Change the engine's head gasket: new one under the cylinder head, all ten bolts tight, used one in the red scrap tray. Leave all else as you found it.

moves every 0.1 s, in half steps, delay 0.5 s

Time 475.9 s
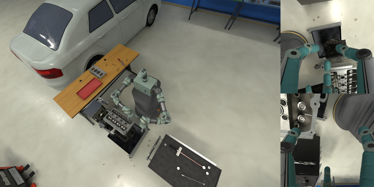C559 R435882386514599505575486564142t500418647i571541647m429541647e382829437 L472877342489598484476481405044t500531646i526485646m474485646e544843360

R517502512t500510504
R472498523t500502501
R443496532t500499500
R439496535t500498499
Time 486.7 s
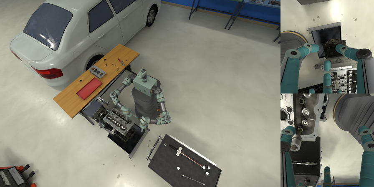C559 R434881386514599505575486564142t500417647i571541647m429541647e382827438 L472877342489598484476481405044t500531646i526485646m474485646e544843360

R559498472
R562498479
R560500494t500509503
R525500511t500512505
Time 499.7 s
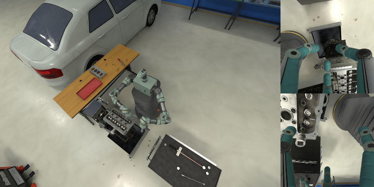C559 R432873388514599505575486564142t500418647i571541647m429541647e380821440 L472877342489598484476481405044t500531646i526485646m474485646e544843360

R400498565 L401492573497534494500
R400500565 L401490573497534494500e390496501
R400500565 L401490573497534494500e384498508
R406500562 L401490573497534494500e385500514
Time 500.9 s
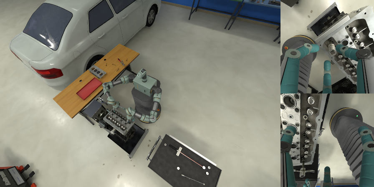C559 R389873416514599505575486564142t500418647i571541647m429541647e353825476 L431874372491598485432483428044t500531646i526485646m474485646e503839361

hold
hold
R504498500 L506498499
hold
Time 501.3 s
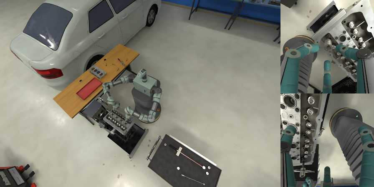C559 R389873415514599505575486564142t500418647i571541647m429541647e353825476 L429874373490598485430483430044t500531646i526485646m474485646e498838362

L506498499
hold
hold
L500510500
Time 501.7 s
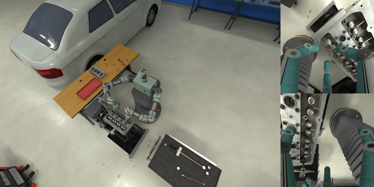C559 R389873415514599505575486564142t500418647i571541647m429541647e353825476 L428874373490598485430483430044t500531646i526485646m474485646e498839362

L500522500
L498534500
L498534500
L496534500
L498532500
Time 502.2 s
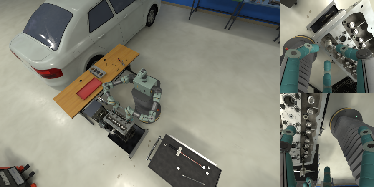C559 R389873415514599505575486564142t500418647i571541647m429541647e353825476 L429874373490598485430483430044t500531646i526485646m474485646e498839362

L500522500
hold
L502500502
hold
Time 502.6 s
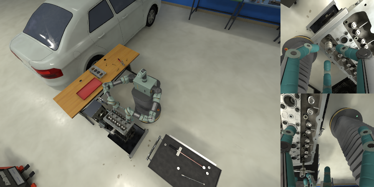C559 R389873415514599505575486564142t500418647i571541647m429541647e353825476 L428879372490598485431483430044t500531646i526485646m474485646e498843363

hold
Lt500496500i496502500m504502500
hold
Lt500496500i496502500m504502500
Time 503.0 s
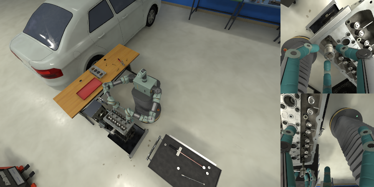C559 R389873415514599505575486564142t500418647i571541647m429541647e353825476 L428884372490598485430483430044t500531646i526485646m474485646e498847363

Lt500496500i496502500m504502500
Lt500496500i496502500m504502500
Lt500496500i496502500m504502500
Lt500501500i496502500m504502500
Lt500501500i496502500m504502500
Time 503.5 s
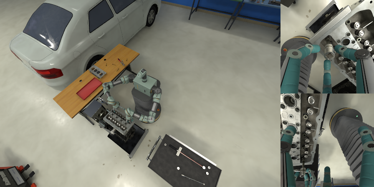C559 R389873415514599505575486564142t500418647i571541647m429541647e353825476 L428884372490598485430483430037t500527646i523487646m477487646e498847363

Li496502500m504503500
Li496503500m504503500
Li496503500m504503500
Li496503500m504502500
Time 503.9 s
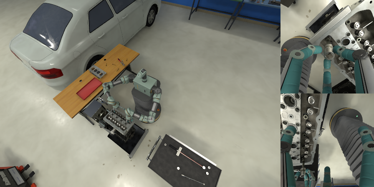C559 R389873415514599505575486564142t500418647i571541647m429541647e353825476 L428884372490598485431483430028t500524647i518489647m482489646e498847363

Li495503500m504502500
Li499500500m502501500
Lt500487495i484509490m515509491
Lt500474487i471517476m529516477
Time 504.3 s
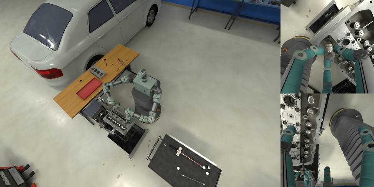C559 R389873415514599505575486564142t500418647i571541647m429541647e353825476 L428884372490598485430483430022t500525647i514492647m486492647e498847363

Lt500466479i463522463m536521464
Lt500467480i465521465
Li466522466m533521467
Lm533522467
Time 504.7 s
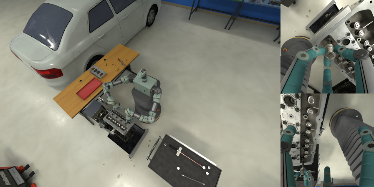C559 R389873415514599505575486564142t500418647i571541647m429541647e353825476 L428884372490598485430483430019t500525647i512493647m488493647e498847363

hold
hold
R481488468 L500496500502486502500
R460482440 L500496500505472506500
R461482438 L500496500505460508500
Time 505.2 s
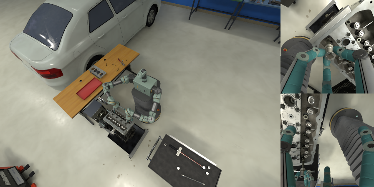C559 R389873415514599505575486564142t500418647i571541647m429541647e353825476 L428884372490598485430483430014t500523645i509493645m491493645e498847363

R478490466 L502498498505458508500i467524467
L502496500505458506500e498494500
L502494502505458506500
L502494502503458506500
L502494502503460506500
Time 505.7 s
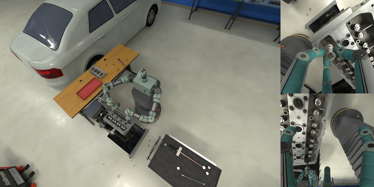C559 R385871409514599505575486564142t500418647i571541647m429541647e354824473 L427884372490598485438482424014t500523645i509493645m491494645e498847363

L502488502503472506500
L504476504i468524467m532523467
L507458507
L504444504500498500500
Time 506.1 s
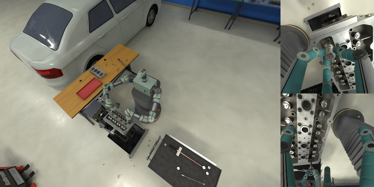C559 R383871406514599505575486564142t500418647i571541647m429541647e355823470 L427884372490598486463483409014t500523645i509493645m491494645e499844363

L483446476
L455458438e455492515
L436470410
L434480406
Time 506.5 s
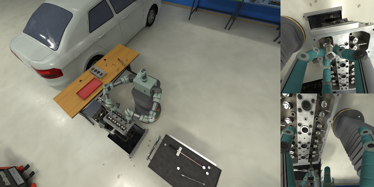C559 R383871406514599505575486564142t500418647i571541647m429541647e355824470 L427882372490598485475483405014t500523646i509493645m491494645e499842362

L455496432
L478514464
L497518490i469525467m532522468
hold
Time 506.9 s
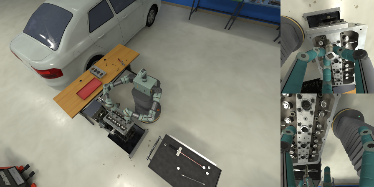C559 R383871406514599505575486564142t500418647i571541647m429541647e355824470 L423874366490598485476483404014t500523646i509493645m491494645e497835363

hold
hold
hold
L500512502494500501500
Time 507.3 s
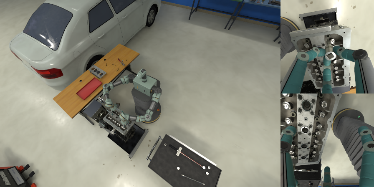C559 R383871406514599505575486564142t500418647i571541647m429541647e355824470 L415874355491599486475484404014t500523646i509494645m491494645e488837366

L500526502488500501500
L500536502
L502534498t500467480i469525468m531522469
L502526498
L502518498
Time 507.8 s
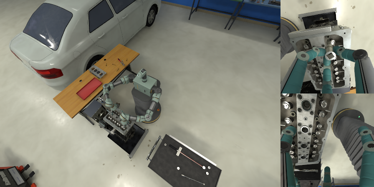C559 R383871406514599505575486564142t500418647i571541647m429541647e355824470 L415875355490598485475483404014t500523646i509494645m491494645e488839366

L502510500
L502506500
L500504502500494500500
L500504502500488502500
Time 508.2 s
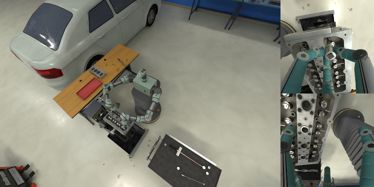C559 R383871406514599505575486564142t500418647i571541647m429541647e355824470 L415880355490598480475478405014t500523646i509494645m491494645e489843367

L500502500500484502500
L500502498502482502500m530523470
L502502498502482502500
L502502500502482504500
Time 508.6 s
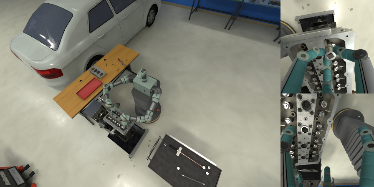C559 R383871406514599505575486564142t500418647i571541647m429541647e355824470 L415884354490598480476478405014t500523646i509494645m491494645e489846367

L504504500502484504500
L504504502502482504500
L504504502502482502500
L502504504502482502500
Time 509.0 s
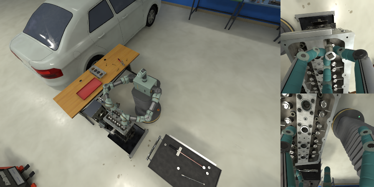C559 R383871406514599505575486564142t500418647i571541647m429541647e355824470 L414884354490597480484479404014t500523646i509494645m491494645e488845367

L500504502502482502500
L498502502502482502500i470525469m529523471
L498502500502482502500
L498502498504482502500e487506507
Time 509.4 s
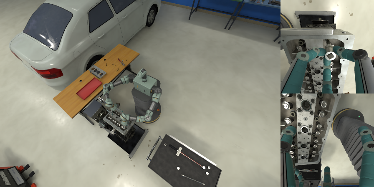C559 R383871406514599505575486564142t500418647i571541647m429541647e355824470 L414884354490598480493479402014t500523646i509494645m491494645e488844367

L502502496504482504500
L504502498502482504500
L504506500502480504500
L502508502502474504500
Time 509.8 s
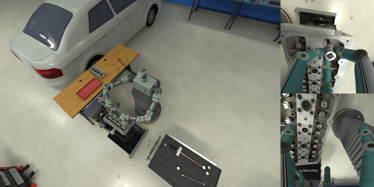C559 R383871406514599505575486564142t500418647i571541647m429541647e356824470 L414884354491598480504480402014t500523646i509494645m491494645e488843367

L500510500504468504500
L500512500505466506500
L500512498504474504500
hold
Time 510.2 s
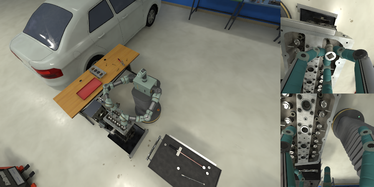C559 R383871406514599505575486564142t500418647i571541647m429541647e355824470 L414883354492598480516482403014t500523646i509494645m491494645e487843367

hold
Lt500467479i471525470m528523472
L504512500
L504512500500502500500
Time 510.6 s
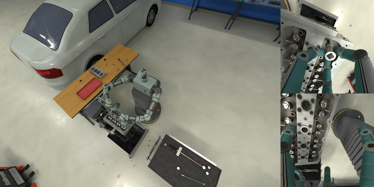C559 R383871407514599505575486564142t500418647i571541647m429541647e355824470 L413884354493598481531484406014t500523646i509494645m491494645e486842367

L506506501500510498500
L506502501500522496500
L506496501499530494500
L506492503497536494500
L509488505495540494500
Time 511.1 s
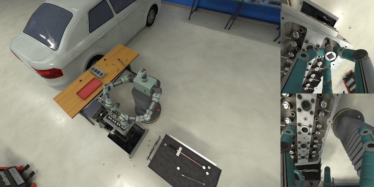C559 R383871407514599505575486564142t500418647i571541647m429541647e356824470 L413884354493598481537485408014t500523645i509495645m491495645e486842368

L509484505495542494500
L509482505495544494500
L509482505495544494500
L508484503495546494500t500466479i472525471m527522473
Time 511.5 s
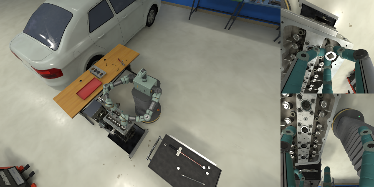C559 R383871406514599505575486564142t500418647i571541647m429541647e356824470 L413884354493598481527483405014t500524645i509495645m491495645e487842367

L506486503495544494500e496512502
L504490504497530494500e494512505
L504492504
hold
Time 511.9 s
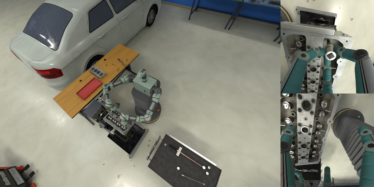C559 R383871406514599505575486564142t500418647i571541647m429541647e355824470 L414882354491598480503480402014t500524645i509495645m491495645e488842367

hold
hold
hold
hold
